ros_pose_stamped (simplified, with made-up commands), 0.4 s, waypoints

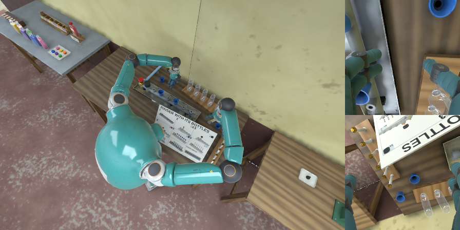R 467 -170 314, 1 0 -100, 0 100 0, 126, tips 0 -75 146, 12 74 147, -12 74 147. L 520 347 129, -1 -1 -100, 97 24 -2, 57, tips 0 38 145, 12 -36 146, -12 -37 147. Base. Camera 1 -381 1219, 28 39 -88, 84 -54 3
right_pose: {position: {x: 0.4673, y: -0.1705, z: 0.3139}, orientation: {x: 0.000, y: 1.000, z: 0.001, w: 0.003}}
right_gripper: {position: 0.1261}
right_thumb: {thumb_x: 0.0000, thumb_y: -0.0749, thumb_z: 0.1456}
right_index: {index_x: 0.0115, index_y: 0.0736, index_z: 0.1467}
right_middle: {middle_x: -0.0115, middle_y: 0.0736, middle_z: 0.1467}
left_pose: {position: {x: 0.5200, y: 0.3469, z: 0.1292}, orientation: {x: -0.618, y: -0.786, z: 0.010, w: 0.001}}
left_gripper: {position: 0.0573}
left_thumb: {thumb_x: 0.0000, thumb_y: 0.0379, thumb_z: 0.1450}
left_index: {index_x: 0.0115, index_y: -0.0364, index_z: 0.1465}
left_middle: {middle_x: -0.0115, middle_y: -0.0366, middle_z: 0.1467}
base: {forward: 0.0000, left: 0.0000, turn_left: 0.000}

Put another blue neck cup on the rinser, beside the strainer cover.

right_pose: {position: {x: 0.4674, y: -0.1706, z: 0.3133}, orientation: {x: 0.000, y: 1.000, z: 0.000, w: 0.002}}
left_pose: {position: {x: 0.5602, y: 0.4282, z: 0.0963}, orientation: {x: -0.618, y: -0.786, z: 0.004, w: 0.000}}
left_gripper: {position: 0.0575}
left_thumb: {thumb_x: 0.0000, thumb_y: 0.0382, thumb_z: 0.1451}
base: {forward: -0.0002, left: 0.0000, turn_left: 0.000}
